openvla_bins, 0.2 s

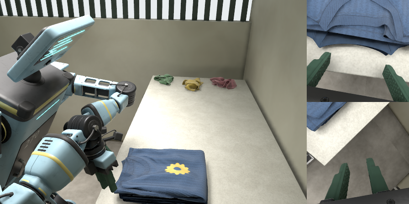R -137 257 807, 26 90 36, 77 4 -64, 30. L -183 259 1082, 60 76 24, -19 43 -88, 90. Base. Camera 1540, 0 -91 -41

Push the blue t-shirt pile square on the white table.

128 128 128 128 128 128 70 128 140 132 124 122 121 209 128 128 128
